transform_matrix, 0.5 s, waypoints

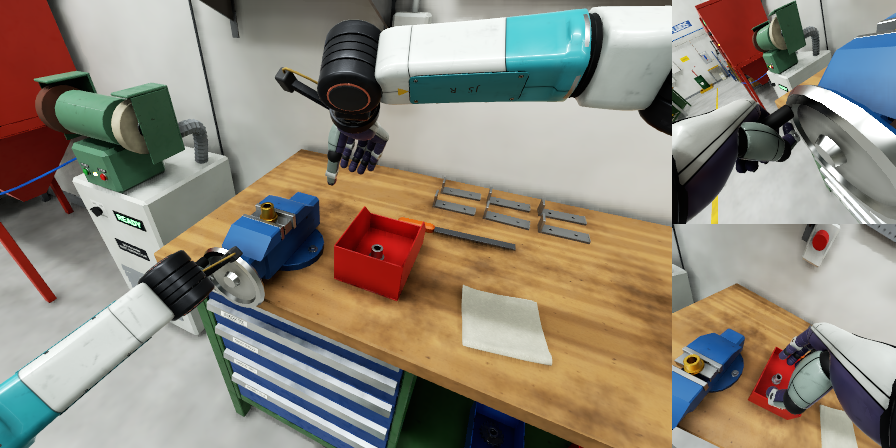R 602 -201 1186, 18 18 -97, 71 -71 0, 45, tips 15 17 122, 21 78 123, 4 78 123, -12 78 120, -27 80 107. L 634 80 955, 28 -18 -94, -85 -50 -16, 0, tips 36 -64 102, 19 -32 74, 6 -29 74, -8 -26 69, -19 -28 64. Camera 120 -26 1445, 76 -26 -59, -32 -95 0
right matrix: 0.686 0.705 0.178 0.602 0.683 -0.709 0.177 -0.201 0.251 0.000 -0.968 1.186; gripper: 0.045; thumb: 0.015 0.017 0.122; index: 0.021 0.078 0.123; middle: 0.004 0.078 0.123; ring: -0.012 0.078 0.120; little: -0.027 0.080 0.107
left matrix: 0.444 -0.851 0.281 0.634 -0.846 -0.502 -0.181 0.080 0.295 -0.157 -0.943 0.955; gripper: 0.000; thumb: 0.036 -0.064 0.102; index: 0.019 -0.032 0.074; middle: 0.006 -0.029 0.074; ring: -0.008 -0.026 0.069; little: -0.019 -0.028 0.064

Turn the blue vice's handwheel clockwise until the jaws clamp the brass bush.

right matrix: 0.686 0.705 0.178 0.603 0.683 -0.709 0.177 -0.201 0.251 0.000 -0.968 1.187; thumb: 0.015 0.018 0.122; middle: 0.004 0.077 0.123; little: -0.028 0.079 0.107
left matrix: 0.430 -0.851 0.301 0.619 -0.852 -0.493 -0.178 0.062 0.300 -0.180 -0.937 0.976; thumb: 0.035 -0.064 0.101; index: 0.019 -0.029 0.057; ring: -0.009 -0.026 0.068; little: -0.018 -0.029 0.064
